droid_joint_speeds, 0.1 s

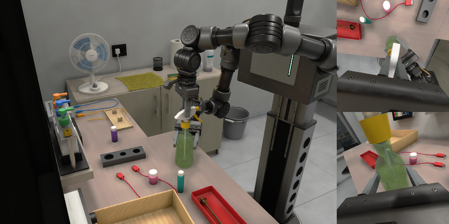R joints 1 6 -2 117 -47 -35 -154, 525 -96 96, 74 60 -30, 63 -78 0, 71. L joints 112 -19 -111 64 -73 31 155, 524 -98 241, 0 0 -100, -31 -95 0, 17. Torso joints 803. Base. Camera 1196 639 752, -56 -70 -45, -78 62 0

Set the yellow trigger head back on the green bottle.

[0.02, 0.02, 0.00, 0.01, -0.02, -0.01, 0.04, 0.38, -0.07, 0.01, 0.12, -0.04, -0.14, -0.11, 0.51, 0.89, 0.000, 0.000, 0.000, 0.00]
